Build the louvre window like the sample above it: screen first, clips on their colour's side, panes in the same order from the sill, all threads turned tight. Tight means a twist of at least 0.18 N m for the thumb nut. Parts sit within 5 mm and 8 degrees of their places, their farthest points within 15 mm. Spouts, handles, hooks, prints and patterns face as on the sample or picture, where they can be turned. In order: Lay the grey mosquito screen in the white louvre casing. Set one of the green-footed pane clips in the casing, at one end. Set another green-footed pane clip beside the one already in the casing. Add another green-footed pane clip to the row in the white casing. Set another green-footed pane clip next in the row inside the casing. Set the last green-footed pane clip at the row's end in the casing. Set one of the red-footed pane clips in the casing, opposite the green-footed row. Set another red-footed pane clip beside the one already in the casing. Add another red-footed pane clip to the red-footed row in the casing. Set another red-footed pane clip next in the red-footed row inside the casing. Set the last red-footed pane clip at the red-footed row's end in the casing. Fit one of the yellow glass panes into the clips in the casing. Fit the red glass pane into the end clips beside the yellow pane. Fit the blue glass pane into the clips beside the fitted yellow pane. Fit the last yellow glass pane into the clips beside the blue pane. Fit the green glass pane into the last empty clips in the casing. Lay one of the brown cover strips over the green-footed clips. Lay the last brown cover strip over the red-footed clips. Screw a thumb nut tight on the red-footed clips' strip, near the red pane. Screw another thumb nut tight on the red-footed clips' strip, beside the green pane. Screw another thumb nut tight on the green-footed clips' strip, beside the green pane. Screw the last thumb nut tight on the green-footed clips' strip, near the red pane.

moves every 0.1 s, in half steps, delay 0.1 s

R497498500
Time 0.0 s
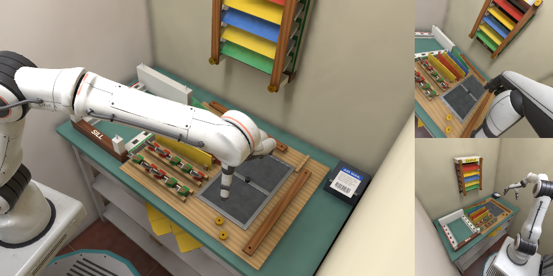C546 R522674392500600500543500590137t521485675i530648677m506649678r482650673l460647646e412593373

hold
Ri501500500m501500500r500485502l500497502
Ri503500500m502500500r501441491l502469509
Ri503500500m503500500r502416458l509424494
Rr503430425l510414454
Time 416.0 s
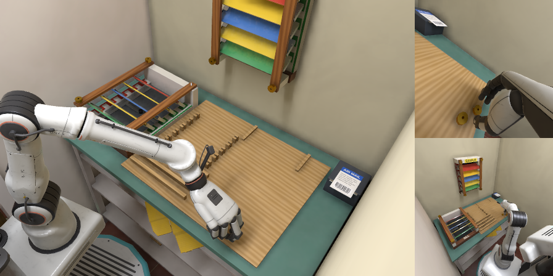C546 R516743389504600497577495436042t522535677i534598678m509598678r486557594l470556584e392636400

R497526500
R499516502
R500508500
hold
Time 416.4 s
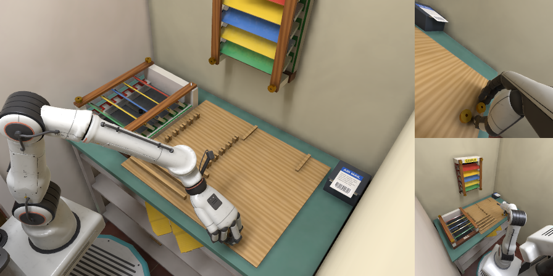C546 R516748389504600497577495436042t521535677i534598678m509598678r486557594l470556584e394637400

hold
R497502500498500499500t501503500i500497500m500498500
R497498500t501504500i499498500m500499500r500500499
R499496502t501510498i499496499m500496499r500500497l500500498
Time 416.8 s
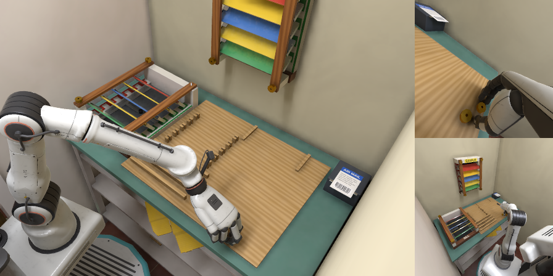C546 R515748389504600498577495436040t521536677i534596678m509597678r486557594l470556584e394637400

Rt501516496i499493498m500493498r500500496l501500496
Rt501517495i499491498m500491497r500500496l501501496
Rt499495502i501501501m500501501r500500503l500500502
Rt499493502i500503501m500502501r500500504
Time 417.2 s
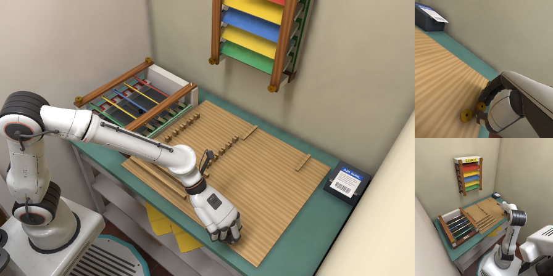C546 R516748390505600497577495436021t522548674i533590677m509591676r486557590l470556581e394637400

Rt500502500i500499500m500499500r500501500l500500501
Rt501515496i499493498m500492498r500500496l501501496
Rt501516496i499492498m500492498r500500496l501501496
Rt499495502i501503501m500502501r500500503l500499503
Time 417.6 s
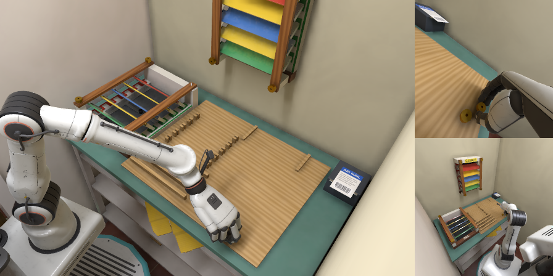C546 R516748390505600497577494436022t522548675i533590677m509591677r486558591l470556582e394637400

Rt500501500i500500501m500499500r500500502l500499503
Rt501509497i500496499m500496498r499501498l500500499
Rt501512496m500494498r500500496l501501496
Rt500507498i499497499m500496499r500500496
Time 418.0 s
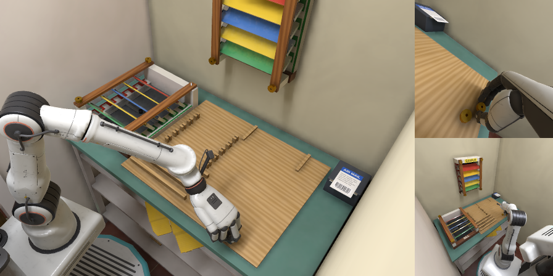C546 R516748390505600497577494436021t522548675i533590677m509591677r486558590l470556581e394637400

Rt500507499i499496499m500495499r500501496l501501497
Rr500501496l501501497
Rt501509498r500501496l500501497
R498496499t501511497i500495499m499494498r500501496l500501497
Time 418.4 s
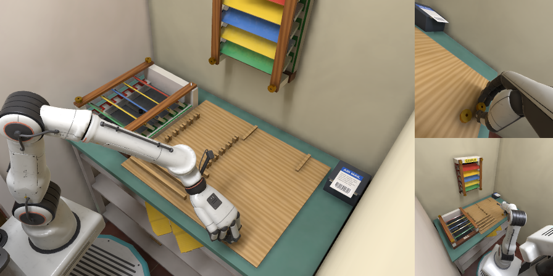C546 R516748390505600497577494436021t522548675i533589677m509590677r486558586l470557578e394637400

R499480502r499501496l500501497
R495464509i499494499m500493498l500501497
R481460533500498500500t501512497r499502498
R467466560500494500500t501514496i499493498m500493497r500502498l500501498
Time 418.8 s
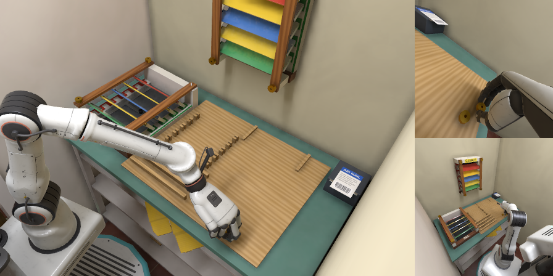C546 R515744390505600497577494436020t522548675i534589677m508590677r486559581l469559574e391636400

R455470577500492500500m500492497
R449472585500490500500t501515495i499492498m499491497r500501499
R445474584502490501500
R442476584500490503500
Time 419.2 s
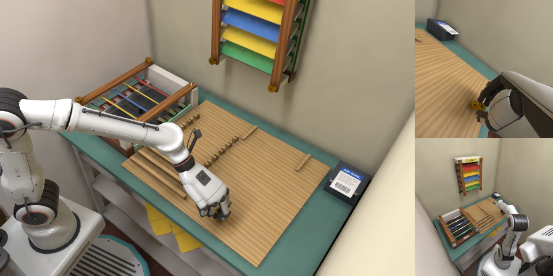C546 R506737406506600497580493440019t522549676i534588677m509589677r486561579l469560572e381635400

R439476582500488503500
R436476582503488503500
R433474580503488503500
R434476575502488504500
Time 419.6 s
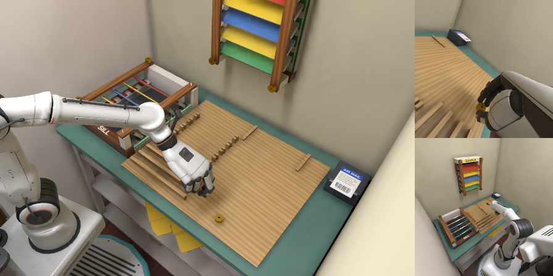C546 R491731426506600497585493448019t522549675i534588678m508589677r486561579l469560572e369634396

R432476574502488504500
R431476573502486504500
R428474570500486503500
R426472569500488503500
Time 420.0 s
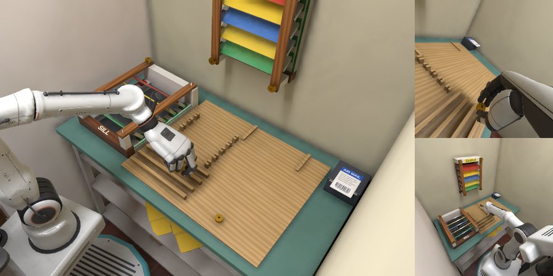C546 R478726440506600498589493455019t522549675i534588678m508589677r486561579l469560572e364635392

R426474566502488504500
R422474565502486504500
R421474562502488504500
R420474561502488504500
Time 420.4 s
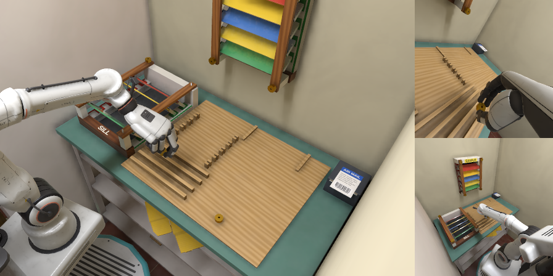C546 R459720456507600498593493465019t522549675i534588678m508589677r486561579l469560572e362636383

R417472559502488504500
R416472556502488504500
R416474553502490504500
R418478547500492503500
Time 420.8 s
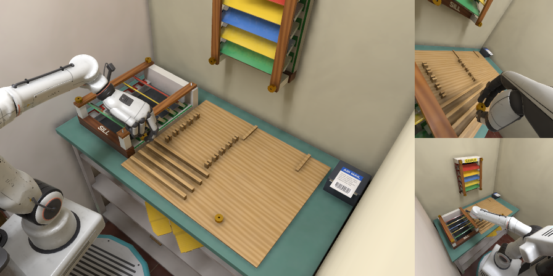C546 R440713468507600499596493472019t522549675i534588678m508589677r486561579l469560572e365637379

R430482539500492503500
R442488530502494504500
R461500520502496504500
R474510513
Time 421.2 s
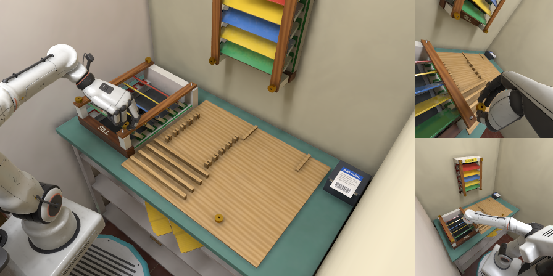C546 R426710476507600500597493477019t522549675i534588678m508589677r486561579l469560572e369636379

R488516506
R497518500
hold
R500502500
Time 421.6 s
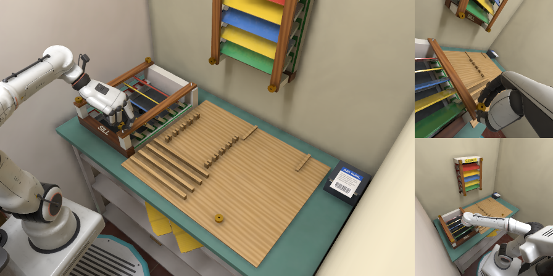C546 R423713477506600500597494477019t522549675i534588678m508589677r486561579l469560572e369636379

hold
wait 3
R501500498
R503500497
hold
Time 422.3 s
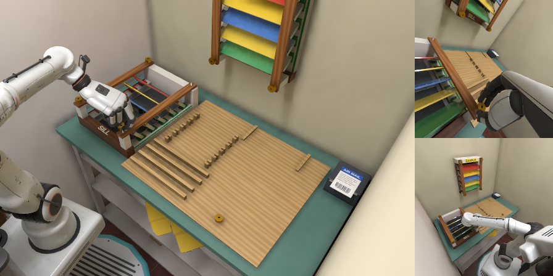C546 R423714477505600500597495478019t522549675i534588678m508589677r486561579l469560572e369636379

hold
hold
R500504500
R500508500498500499500
R501506498
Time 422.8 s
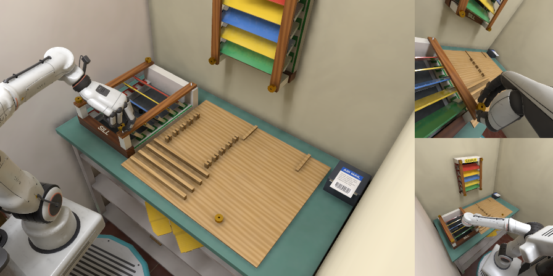C546 R423715477506600499597494478019t522549675i534588678m508589677r486561579l469560572e370636380

R504504498500504500500
R503502500
R500502503500504500500
R497502503500504500500
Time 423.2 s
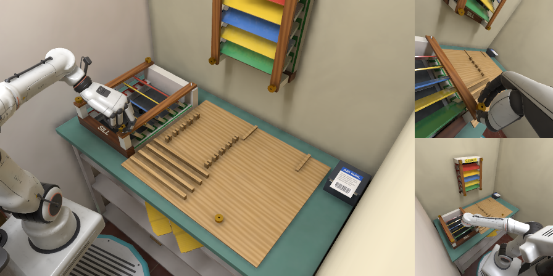C546 R424716477506600499597494476019t522549675i534588678m508589677r486561579l469560572e370636381

R496502502500504500500
R497502497500504500500
R501500496500506500500
R504500495499506502500t500514496i498491497m501492497
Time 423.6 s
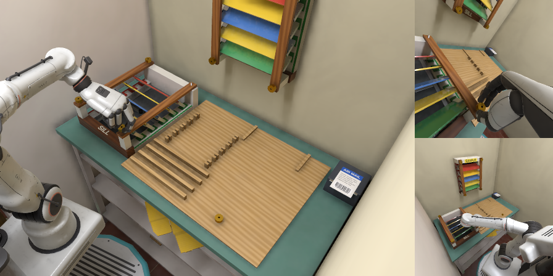C546 R423716477506600499596494471019t521549675i534589678m508589677r486561579l469560572e370636382

R504502498499504502500
R503504500500504500500
R500504500500504500500
hold
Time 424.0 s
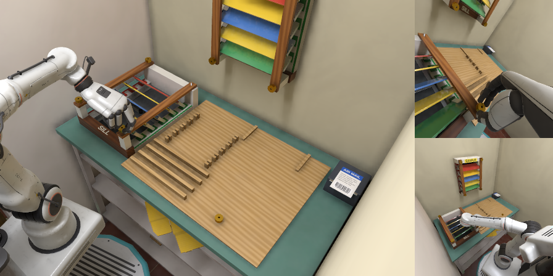C546 R423717477505600499595495469019t520548676i534588677m509589677r486561579l469560572e370635384

R500500500t503515496i498493498
hold
hold
R500504500500508500500
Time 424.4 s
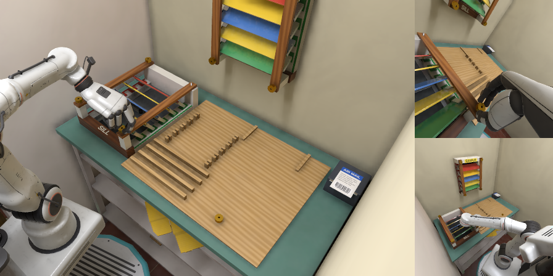C546 R423717477505600498595495468019t521548676i533588677m509589677r486561579l469560572e370635384

R500508500500518500500
R502508501500524500500
R501504498500528500500
R501504498500528500500
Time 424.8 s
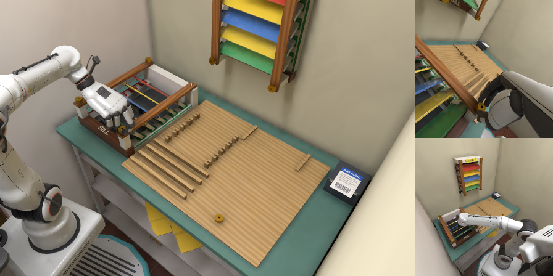C546 R423718478505600498589495455019t521548676i533588678m509588677r486561579l469560572e371635389

R501504498500528500500
R501504498499526502500
R501504498499520502500
R501504498500512500500
